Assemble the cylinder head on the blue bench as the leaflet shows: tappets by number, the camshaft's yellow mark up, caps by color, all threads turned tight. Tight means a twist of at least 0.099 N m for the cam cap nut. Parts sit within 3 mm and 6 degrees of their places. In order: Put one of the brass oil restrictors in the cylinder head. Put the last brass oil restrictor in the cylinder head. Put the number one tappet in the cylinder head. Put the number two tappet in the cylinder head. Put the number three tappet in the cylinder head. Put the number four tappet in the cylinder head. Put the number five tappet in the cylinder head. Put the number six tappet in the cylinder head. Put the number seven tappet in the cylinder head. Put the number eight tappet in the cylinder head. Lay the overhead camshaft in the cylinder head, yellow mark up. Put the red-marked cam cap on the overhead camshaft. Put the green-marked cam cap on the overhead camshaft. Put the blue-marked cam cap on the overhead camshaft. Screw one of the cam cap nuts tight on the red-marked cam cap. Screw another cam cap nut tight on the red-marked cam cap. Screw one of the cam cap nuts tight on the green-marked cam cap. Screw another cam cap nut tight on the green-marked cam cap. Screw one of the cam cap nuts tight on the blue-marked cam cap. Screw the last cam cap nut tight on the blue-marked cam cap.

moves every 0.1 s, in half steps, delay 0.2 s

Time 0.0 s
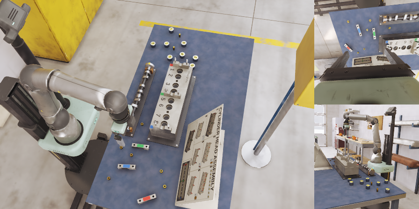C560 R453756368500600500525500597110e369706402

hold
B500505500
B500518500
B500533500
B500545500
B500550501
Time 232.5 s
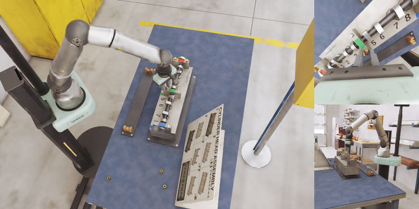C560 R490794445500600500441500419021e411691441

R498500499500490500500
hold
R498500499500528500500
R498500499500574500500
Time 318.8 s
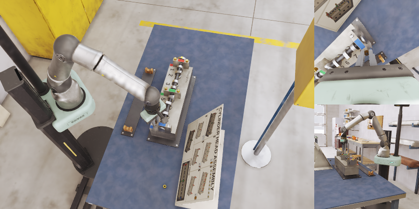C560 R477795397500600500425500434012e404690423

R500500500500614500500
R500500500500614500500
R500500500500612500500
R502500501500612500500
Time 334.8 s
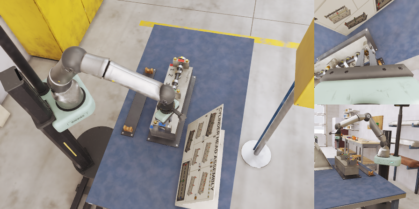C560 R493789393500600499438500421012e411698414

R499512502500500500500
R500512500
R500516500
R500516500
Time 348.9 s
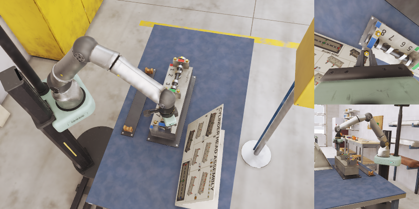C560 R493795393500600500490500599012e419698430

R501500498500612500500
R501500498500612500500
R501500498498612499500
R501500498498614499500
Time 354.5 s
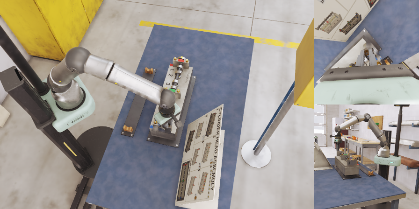C560 R493795393500600499417500445012e413699416

R500500500500612500500
R500500500500612500500
R500500500500612500500
R500500500500612500500
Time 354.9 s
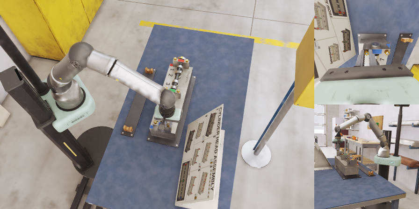C560 R493795393500600500407500537012e416698423

R500500500500614500500
R500500500500614500500
R500500500500612500500
R500500500500612500500
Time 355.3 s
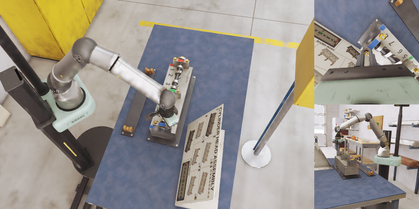C560 R493795393500600500469500595012e419699429

R500500500500614500500
R500500500500614500500
R500500500500612500500
R500500500500612500500
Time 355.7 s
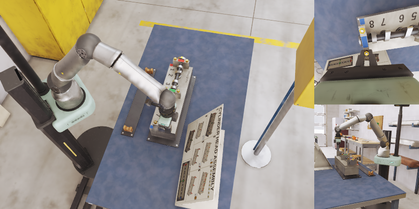C560 R493795393500600500553500585012e421700435

R500500500500614500500
R500500500500614500500
R500500500500612500500
R500500500500612500500
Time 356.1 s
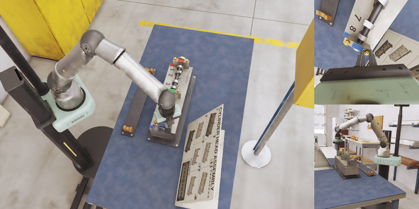C560 R493795393500600500599500514012e424702441

R500500500500614500500e520516536
R500500500500614500500
R500500500499612502500
R500500500499604502500
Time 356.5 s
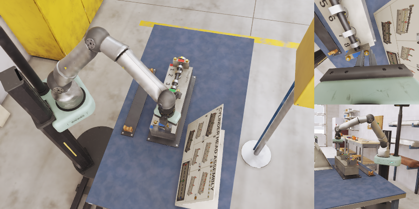C560 R493795393500600500574500433012e428705448

R500500500498564499500
R500500500498522499500
hold
hold
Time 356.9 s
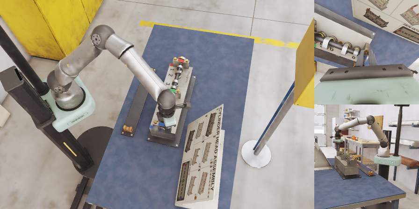C560 R493795393500600500522500403012e430707452

R500500500500498500510
R500500500500498500509
hold
hold
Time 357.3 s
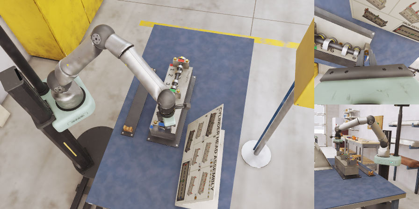C560 R493795393500600500522500402014e430707452

R500500500500494500500
R500500500500454500500
R500500500500412500500
R499500497500394500500
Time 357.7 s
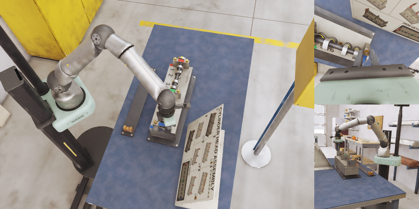C560 R493795393500600500529500404021e429706451

R498500499499392502500
R500500500500392500500
R502500501500392500500
R500500500500392500500
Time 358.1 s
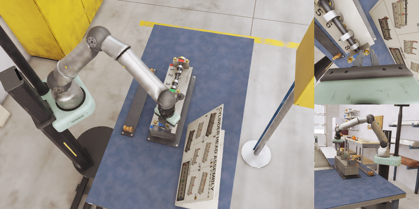C560 R493795393500600499589500454021e426703444

R500500500500392500500
R500498500500392500500
R500500500499392502500
R500500500499392502500
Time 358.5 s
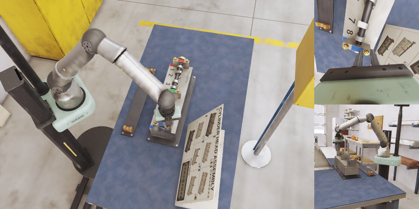C560 R493795393501600500593500536021e423700438

R500500500500392500500
R500500500500392500500
R500500500500390500500
R500500500500390500500
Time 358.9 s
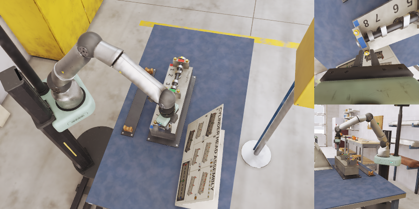C560 R493795393500600499536500593021e420699432

R498500499499392502500
R500500500499392502500
R502500501500392500500
R500500500500392500500
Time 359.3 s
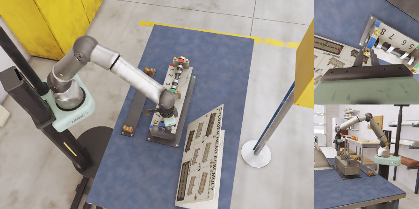C560 R493795393500600499454501589021e418698427

R500500500500400500479
R500500500500438500500
hold
R500500500500498500500
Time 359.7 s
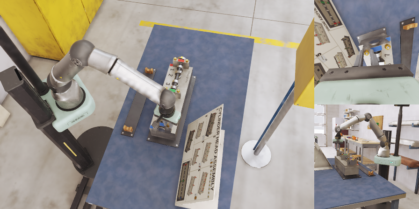C560 R493795393500600500406500533012e416698422

R500500500500508500500
R500500500500546500500
R500500500500586500500
R500500500500602500500
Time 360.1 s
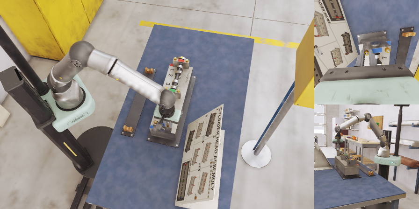C560 R493795393500600500407500536012e416698423

R500500500500604500500
R500500500500606500500
R500500500500606500500
R500500500500604500500
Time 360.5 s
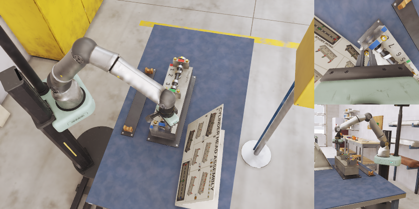C560 R493795393500600500459500591012e419698428

R500500500500604500500
R500500500500606500500
R500500500500606500500
R500500500500606500500
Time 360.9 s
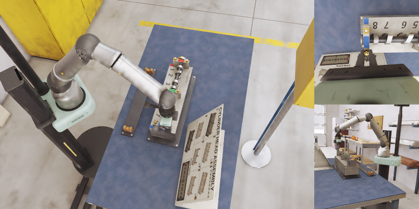C560 R493795393500600500538500592012e421699434

R500500500500606500500
R500500500498604499500
R500500500498604499500
R500500500500606500500
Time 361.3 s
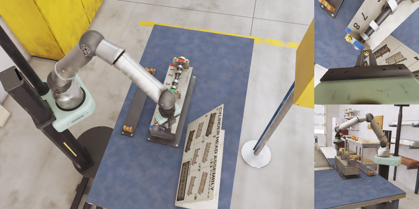C560 R493795393500600500593500536012e424701439

R500500500500606500500
R500500500500606500500
R500500500500604500500
R500500500498604499500
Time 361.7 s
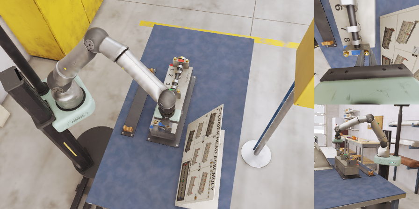C560 R493795393500600500590500457012e427704445

R500500500498602499500
R500500500500590500500e515520529
R500500500500574500500
R500500500498562499500
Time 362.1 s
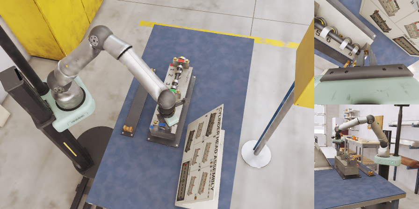C560 R493795393500600500533500406012e430707451

R500500500498552499500
R500500500500544500500
R500500500500534500500
R498500499500520500500
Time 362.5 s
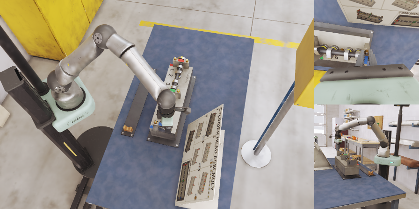C560 R493795393500600500490500401013e432710455

R498500499
hold
hold
hold
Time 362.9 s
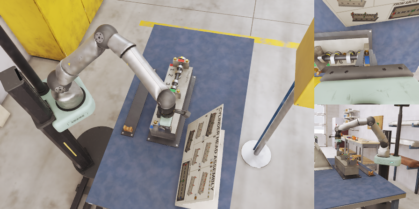C560 R493795393500600500478500403013e432710455

R500500500500500500510
R500500500500500500508
hold
hold
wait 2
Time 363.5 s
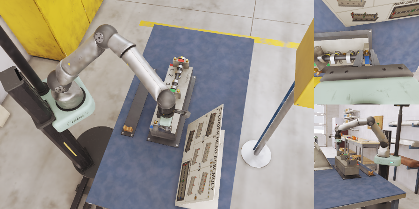C560 R493795393500600500478500403021e432710455

R500472500500500500539
R496442500500500500540
R478424505500500500540
R457424510500500500540
R433436519500500500540
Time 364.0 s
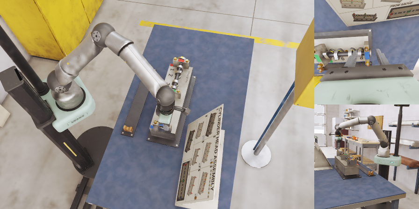C560 R491785393500600500478500403066e428706456

R418450523500500500515
R411460524
R410466521
R424472519
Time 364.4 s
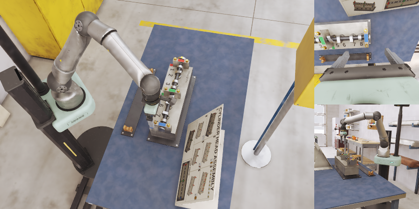C560 R477774397501600500478500403110e416696459

R442480514
R470490508
hold
hold
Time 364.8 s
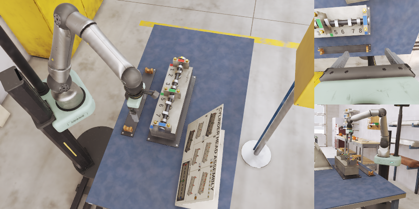C560 R461768401501600500478500403110e397685460

R500500500
hold
hold
hold
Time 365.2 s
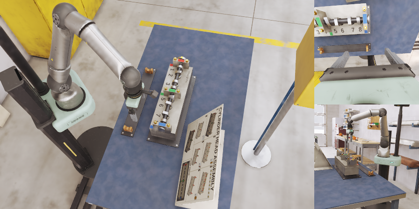C560 R461768401501600500478500403110e397685460

hold
hold
hold
hold
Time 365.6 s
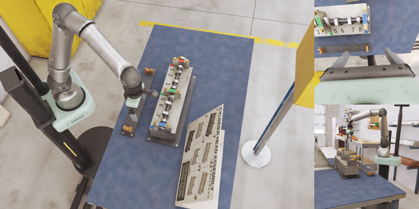C560 R461768401501600500478500403110e397685460

hold
hold
hold
hold
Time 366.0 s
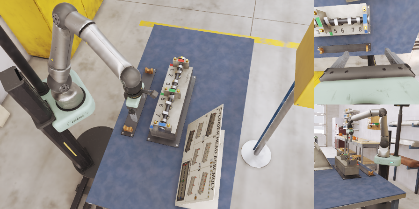C560 R461768401501600500478500403110e397685460

done
